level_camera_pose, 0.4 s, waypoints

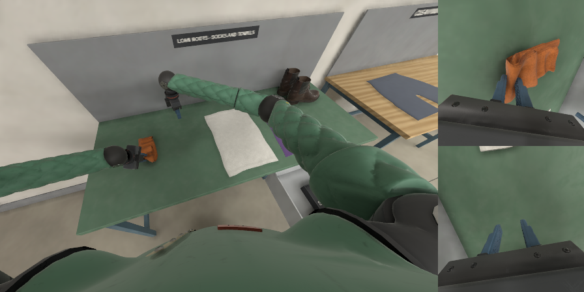R -239 595 657, 0 100 0, 42 0 -91, 40. L -405 686 412, 7 87 50, 11 -50 86, 19. Base. Head -8 54. Camera 916, 0 81 58, 100 -1 0
R440649414500600500542500409040 L399672353507587550511450586019 B500500500 E500500

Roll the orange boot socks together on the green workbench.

L399672353507587549511450586007
